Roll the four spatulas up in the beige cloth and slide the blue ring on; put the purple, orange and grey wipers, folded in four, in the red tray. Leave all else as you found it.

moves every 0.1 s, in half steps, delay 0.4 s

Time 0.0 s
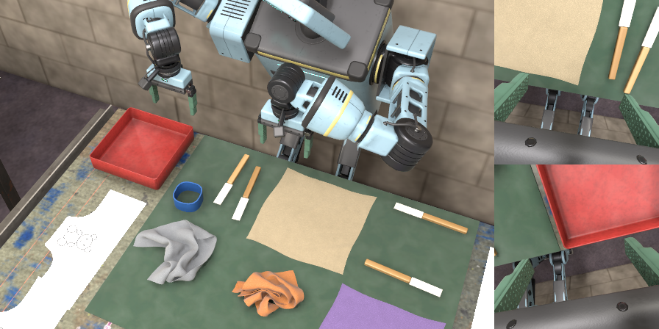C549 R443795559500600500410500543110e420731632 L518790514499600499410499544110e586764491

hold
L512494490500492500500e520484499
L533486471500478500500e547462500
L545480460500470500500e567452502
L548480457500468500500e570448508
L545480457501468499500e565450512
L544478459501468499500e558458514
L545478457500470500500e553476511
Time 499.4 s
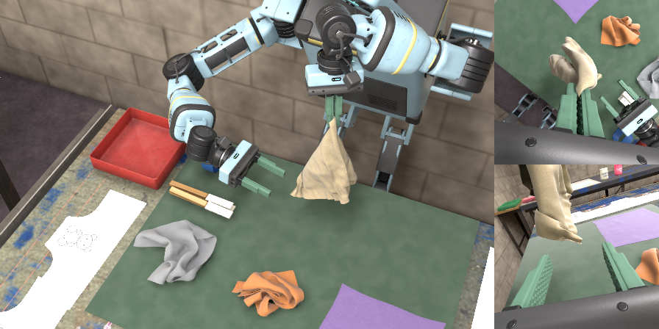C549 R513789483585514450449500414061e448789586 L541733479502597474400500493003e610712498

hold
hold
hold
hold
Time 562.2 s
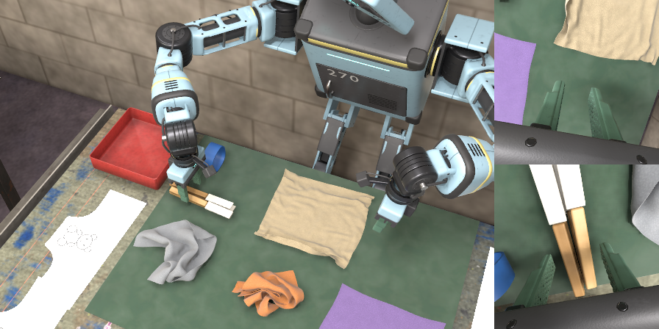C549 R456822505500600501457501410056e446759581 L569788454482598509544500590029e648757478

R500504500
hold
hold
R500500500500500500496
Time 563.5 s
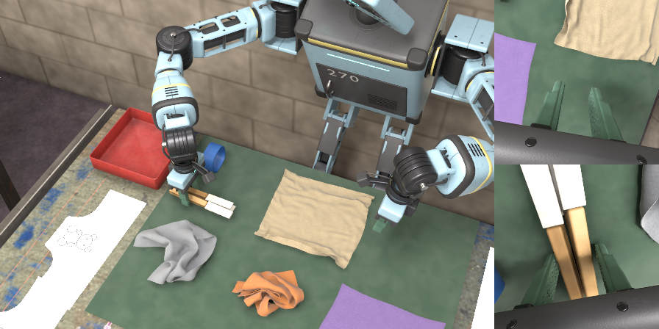C549 R455827505500600501457501410045e446762581 L569789454482598510544500590029e648757478

R500500500500500500496
hold
R500500500500500500495
hold
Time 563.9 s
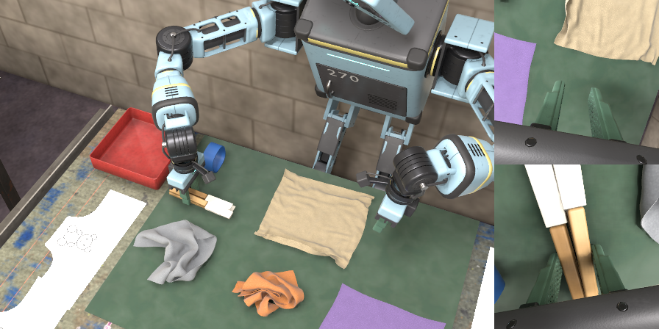C549 R455827505500600501457501410037e446762581 L569789454482598510544500590029e648757478

hold
hold
R500500500500500500506
hold
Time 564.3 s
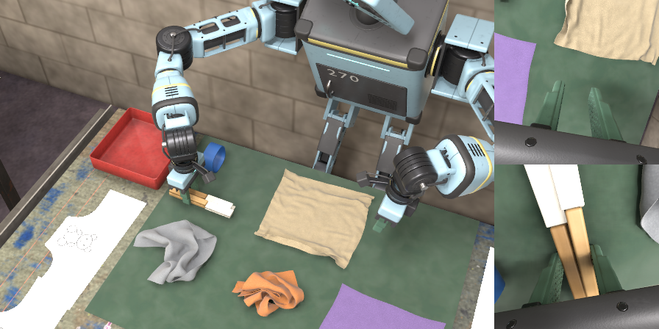C549 R455827505500600501457501410034e446762581 L569789454482598510544500590029e648757478

hold
hold
hold
hold
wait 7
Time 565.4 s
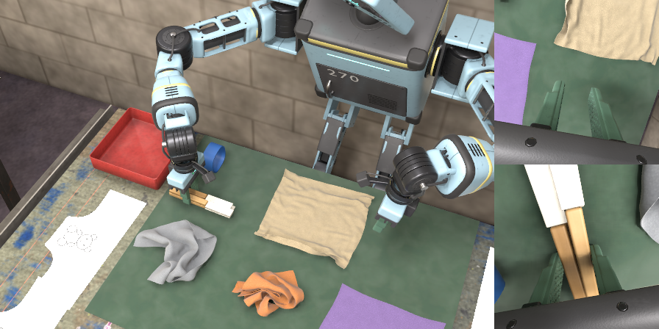C549 R455827505500600501457501410033e446762581 L569789454482598510544500590029e648757478

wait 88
R500502500500500500505
hold
hold
hold
hold
hold
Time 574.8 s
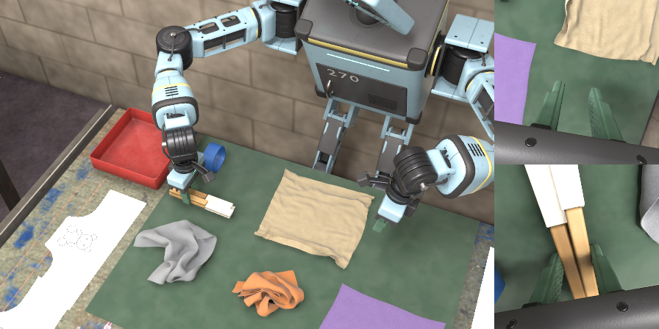C549 R455827505500600501457501410033e446762581 L569788454482598509544500590029e648757478

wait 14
R503490500
R507478498
R510472498e501482496
R510474498
R510474498
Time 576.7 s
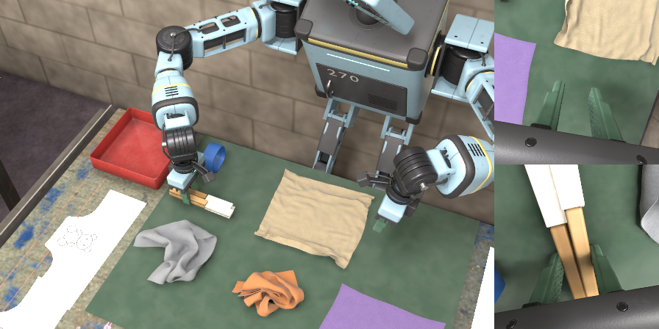C549 R455827505500600501457501410033e446762581 L569789454482598509544500590029e648757478

R513474495
R532484492 L506502508
R555492488 L509504517
R565494487 L512504519500500503500
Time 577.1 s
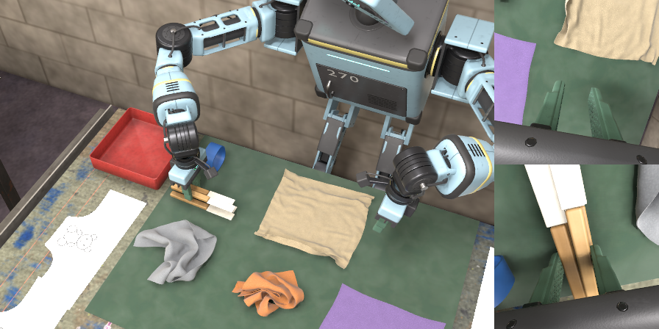C549 R457822505500600501457501410033e446759581 L569789454482598510544499590029e648757478

R565494487e515490473 L512504519e523498505
R562494487500498500500 L512504519
R563494485 L512502519501500501500
R565496487 L512504519
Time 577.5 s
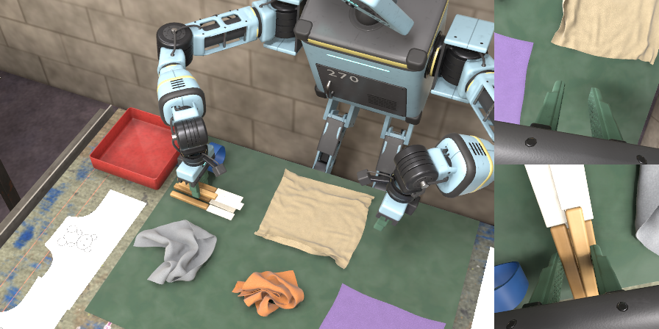C549 R464819503500600501457501410033e447758578 L570789456482598509544500590029e649757478

R565494487 L512504519501500501500
R563492488 L512504519
R565494487e524490468 L511502521501500501500
R565494487 L512504519
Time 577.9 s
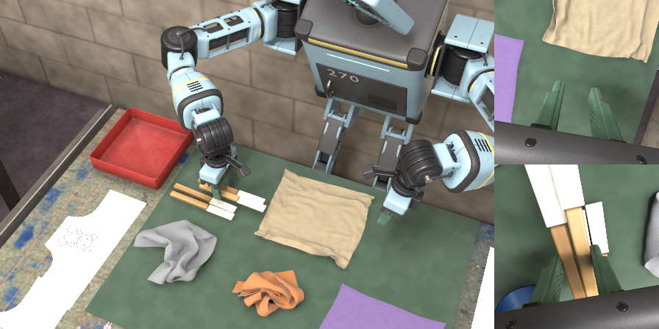C549 R478817500500600501458500409033e451756572 L573790460480598510544500590029e654758479

R563494485500498500500 L511504518501500501500
R562500487 L506502511
R559506487501498499500
R558510485
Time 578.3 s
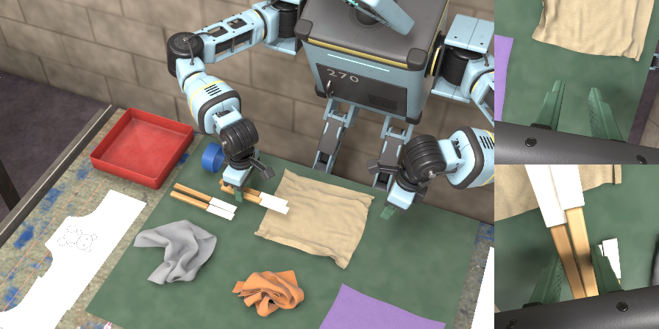C549 R493816497500600500457500409033e456755565 L576790464479597510544500590029e658759480

R558510485e533502468
R559508487e536498468
R559506487500498500500e536502470
R559506487e539502470
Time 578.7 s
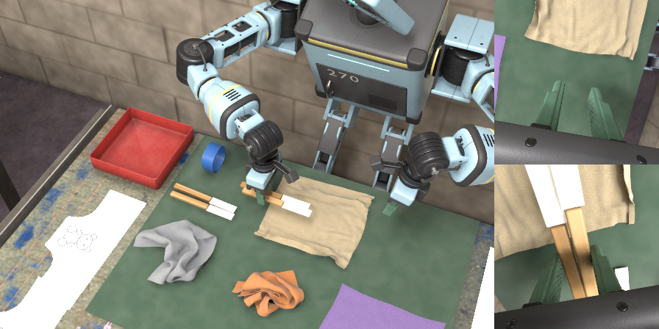C549 R507816494500600501459501409033e462755557 L577791467478597511544500590029e661759481

R553510487
R536514490
R518516495
R508516497499498499500
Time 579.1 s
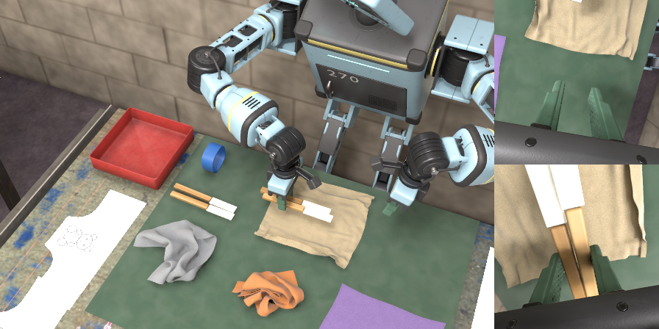C549 R520818491500600501459501409033e470756550 L577791467478597511544500590029e661759481

R508516497
R510514495
R508514494
R506510497
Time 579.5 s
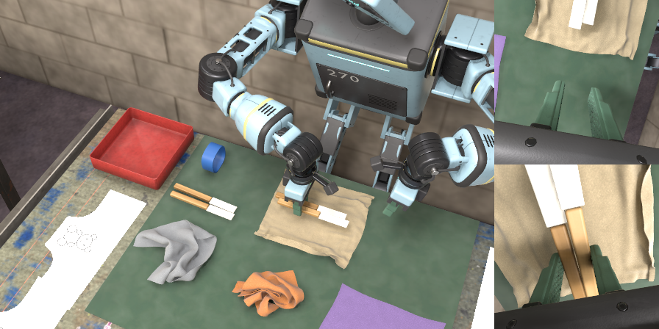C549 R528821489500600501460501409033e476757545 L577791467478597511544500590029e661759481

hold
hold
hold
hold
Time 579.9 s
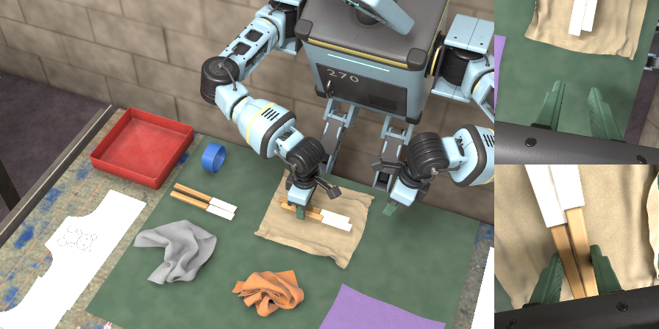C549 R530824488500600501460501408033e478760544 L577791467478597511544500590029e661759481

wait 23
R500504500
R500508500
R500510500
R500510500
R500512500
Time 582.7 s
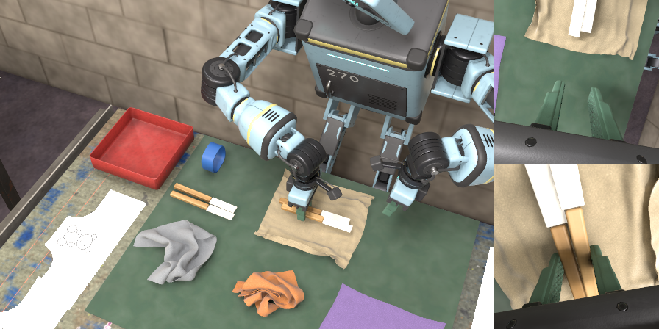C549 R530825488500600501460501408033e478760544 L577791467478597511544500590029e661759481

R500510500
R500506500
hold
hold
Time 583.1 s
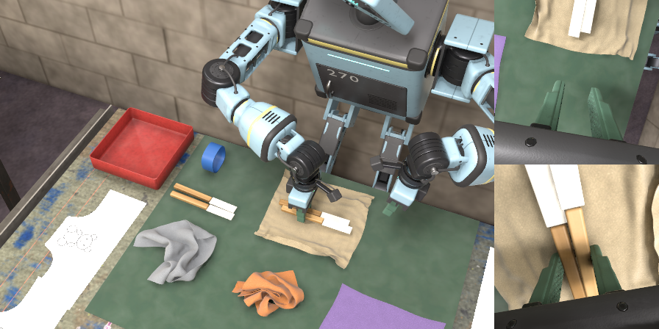C549 R530827488500600501460501408033e478761544 L577791467478597511544500590029e661759481

hold
R500500500500500500514
R500500500500500500503
R500500500500500500503
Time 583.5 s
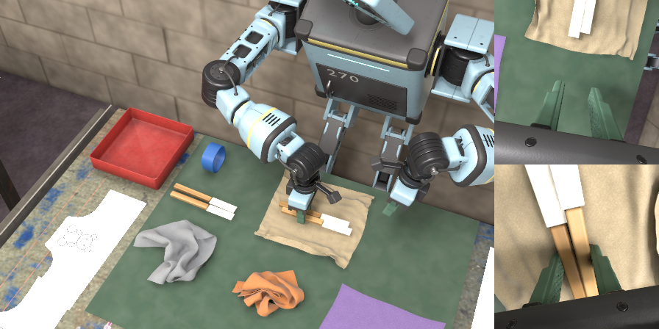C549 R530828488500600501460501408033e478762544 L577791467478597511544500590029e661759481

R500500500500500500496
hold
hold
R500500500500500500504
hold
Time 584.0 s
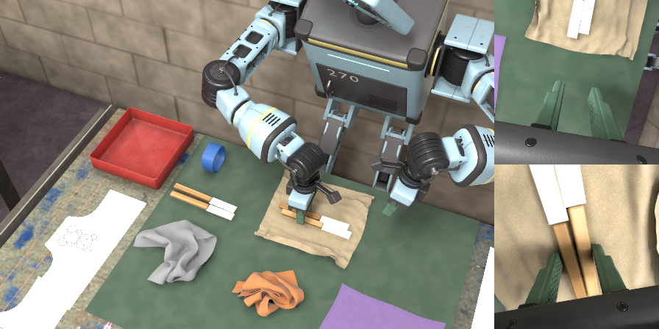C549 R530828488500600501460501408039e478762544 L577791467478597511544500590029e661759481

R500494500
R500482500
R500472500
R500470500
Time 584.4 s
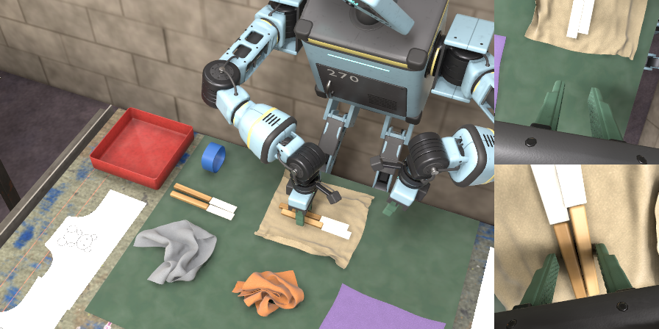C549 R530828488500600501460501408046e478762544 L577791467478597511544500590029e661759481

R500470500e503474500
R500470500e503474500
R484472502500500500504e492482506
R448480509500502500500
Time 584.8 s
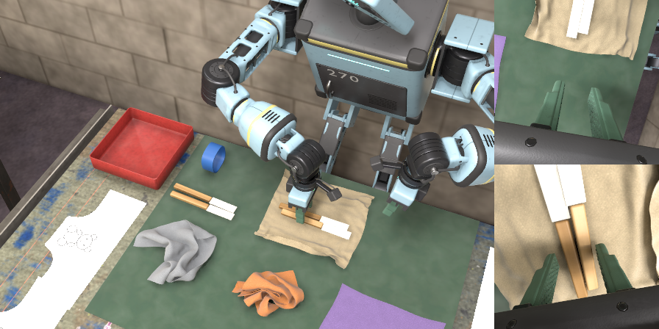C549 R530825488500600501460501408046e478760544 L577791467478597511544500590029e661759481

R418484514500504500503
R407486517
R410486517500502500504
R410486517
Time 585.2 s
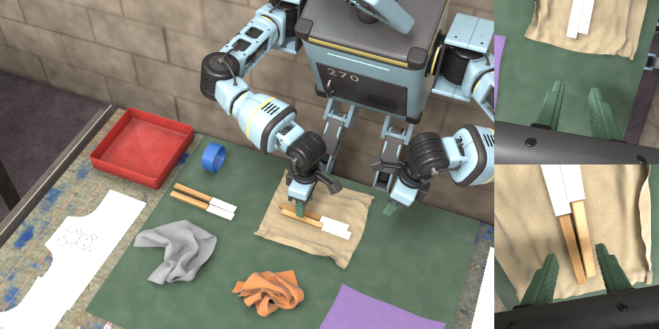C549 R529818488500600501460501408050e477756545 L577791467478597511544500590029e661759481

R409486516500502500503e455488548
R409486516500504500500
R413490517
R420502518
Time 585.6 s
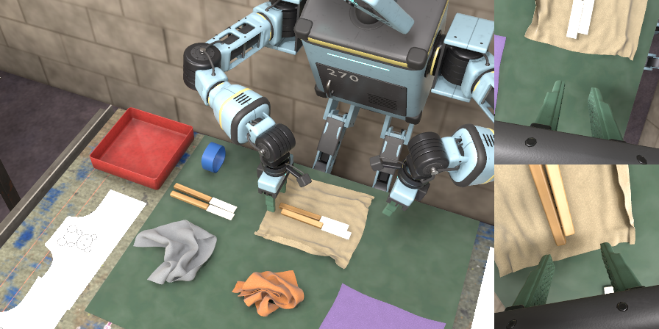C549 R510815492500600501458501409057e465755554 L577791467478597511544500590029e661759481

R428510518
R430512519
R430510519e477502536
R430510519e480500533
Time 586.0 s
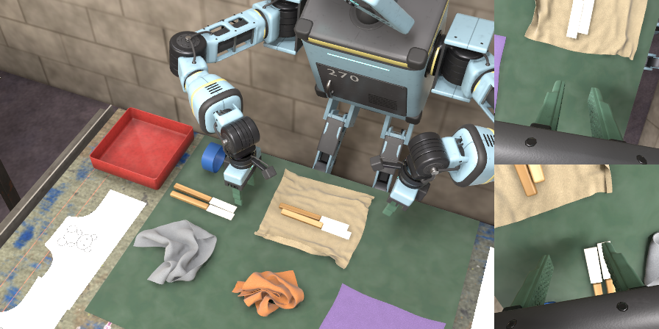C549 R490812495501600500457501410060e456754565 L577791467478597511544500590029e661759481

R428510518e483502530
R428512518
R442510515
R471506508
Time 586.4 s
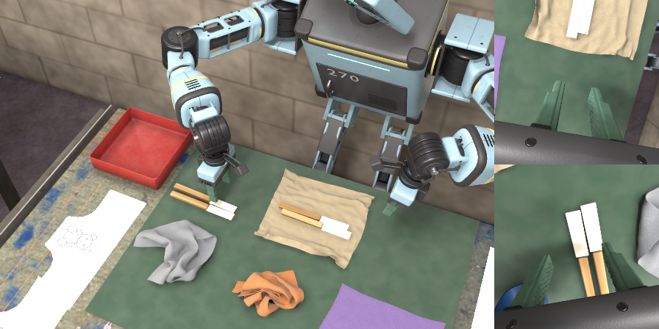C549 R474814500501600501457501410060e450755573 L577791467478597511544500590029e661759481

R493500502
R500500500500500503500
hold
hold
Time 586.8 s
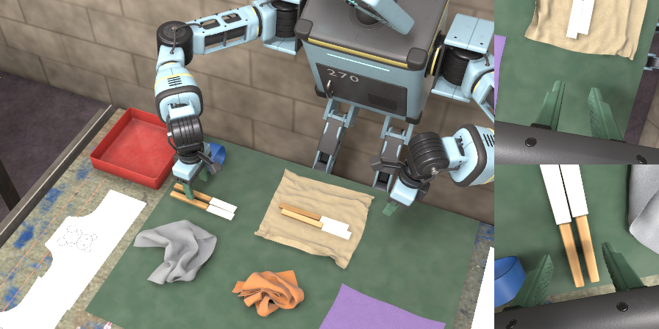C549 R459816503501600501457501410060e447757579 L577791467478597511544500590029e661759481

R493516504
R486534506500500500496
R482540508
R485538508500500500496
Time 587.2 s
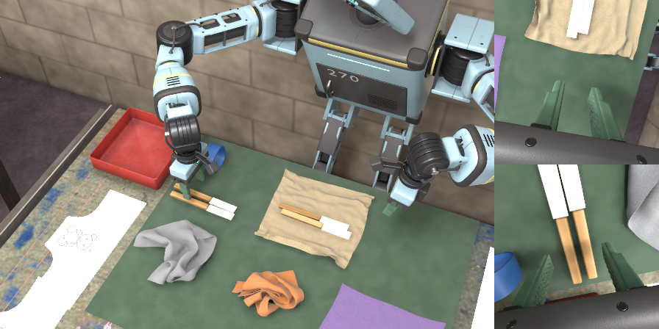C549 R458817504500600501457501410060e447757580 L577791467478597511544500590029e661759481

R490530505
R496522502
R500512500
hold
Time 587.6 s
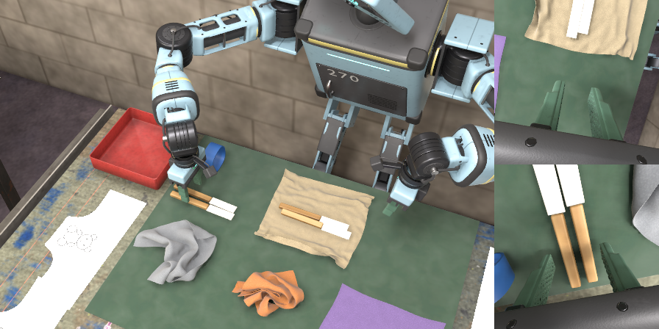C549 R456822505500600501457501410056e446760581 L577791467478597511544500590029e661759481

hold
hold
hold
hold
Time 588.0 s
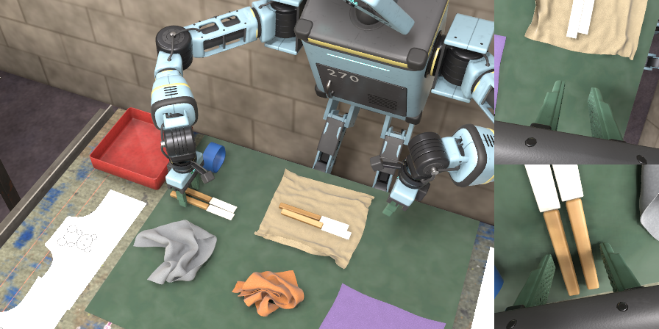C549 R454827505500600501457501410056e446762581 L577791467478597511544500590029e661759481

R500504500
R500506500
R500506500
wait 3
R500502500
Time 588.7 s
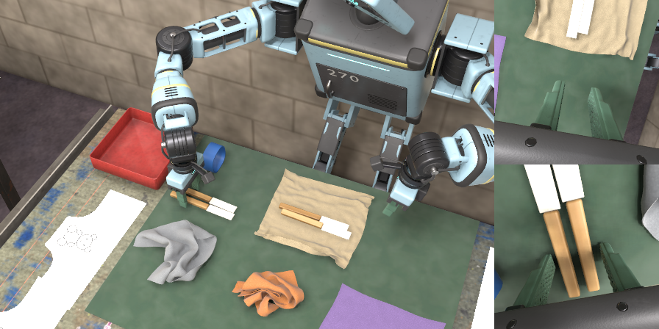C549 R454828505500600501457501410056e446762581 L577791467478597511544500590029e661759481

R500504500
R500504500
hold
hold
R500504500
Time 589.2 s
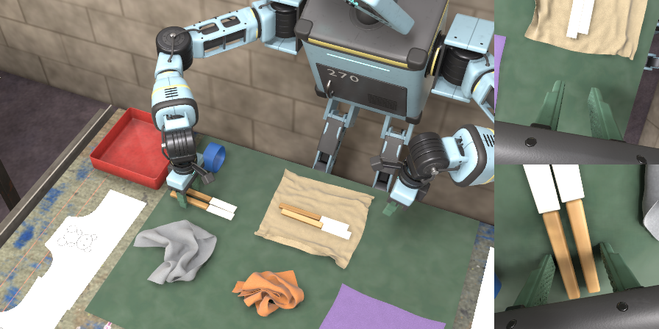C549 R454829505500600501457501410056e446763581 L577791467478597511544500590029e661759481

R500506500
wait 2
R500504500501500499496
R500502500
R500500500500500500496
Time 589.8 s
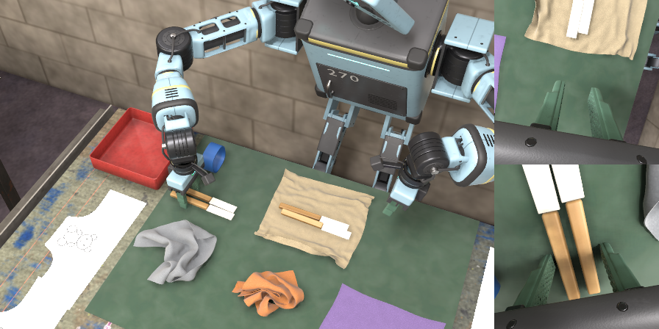C549 R454829505499600501457500410056e446763581 L577791467478597511544500590029e661759481

R500498500
R500496500500500500496
hold
R500500500501500499497
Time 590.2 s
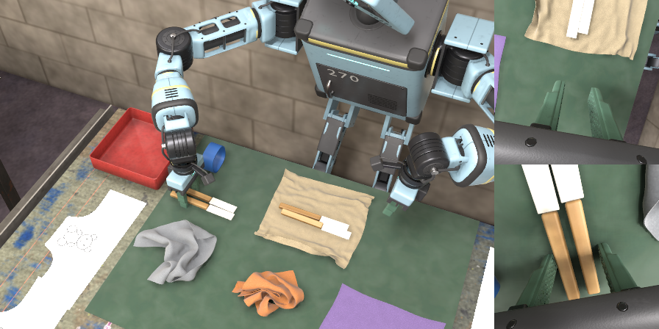C549 R454829505500600501457500410048e446763581 L577791467478597511544500590029e661759481

hold
R500500500500500500496
hold
R500500500
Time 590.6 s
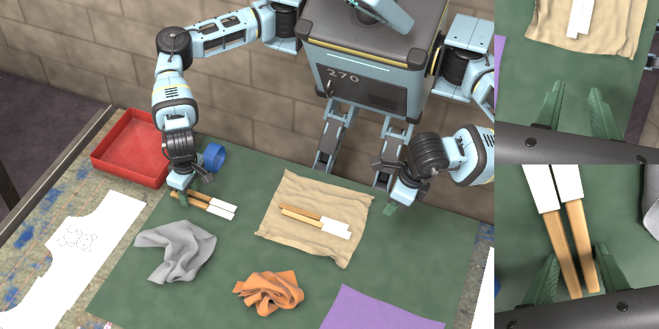C549 R454829505499600501457500410044e446763581 L577791467478597511544500590029e661759481

R500500500500500500496
hold
R500500500500500500496
hold
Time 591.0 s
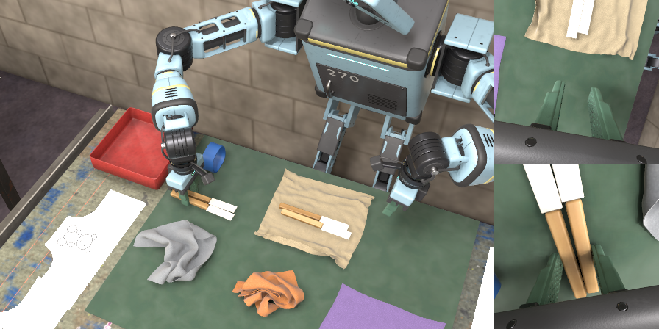C549 R454829505500600501457501410037e446763581 L577791467478597511544500590029e661759481

R500500500500500500496
hold
hold
hold
R500500500500500500505
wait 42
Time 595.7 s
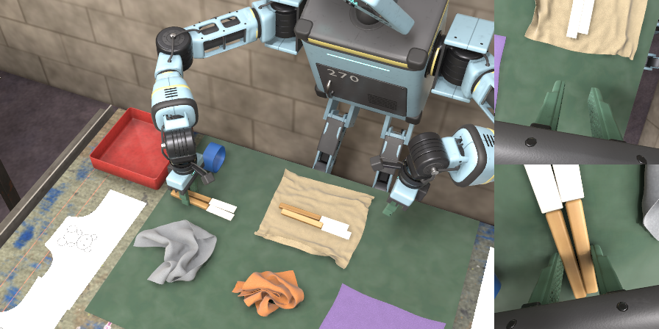C549 R454829505500600501457501410034e446763581 L577791467478597511544500590029e661759481

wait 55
R506490500
R508478500e500484500
R510472498e500480503
R510474498
R508474497
R514476497
R537480493
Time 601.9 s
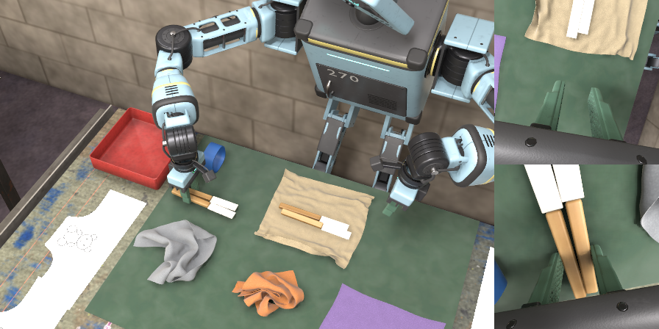C549 R455827505500600501457501410034e446761581 L577791467478597511544500590029e661759481

R562486487
R574488485
R574488485e516490471
R573488486500498500500e519486468
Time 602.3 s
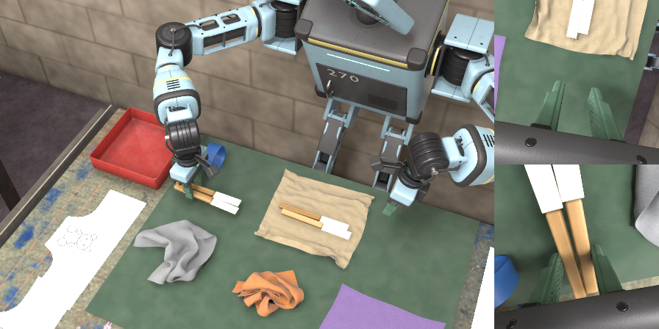C549 R459820505500600501457501410034e446759581 L577791467478597511544500590029e661759481

R573490486e521488465
R574488485
R574488485
R574488485500498497500
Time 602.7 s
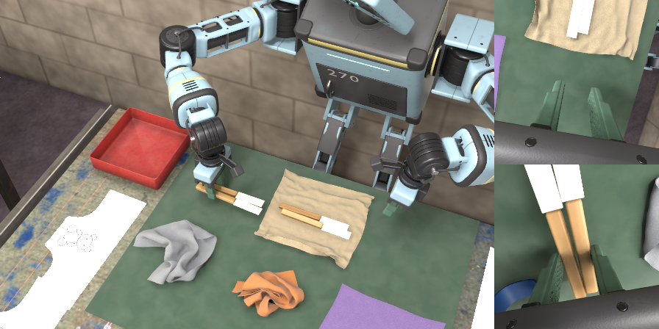C549 R475818501499600501457500410034e449757575 L577791467478597511544500590029e661759481

R572490485
R569498485
R563504485500498500500e533498462
R560506485e533496465
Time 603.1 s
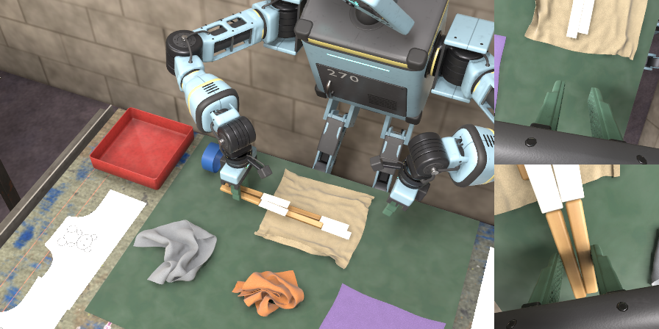C549 R491815498499600500458500409034e454755567 L577791467478597511544500590029e661759481

R559506484e534498466
R560508485500498500500
R559508487
R559506484
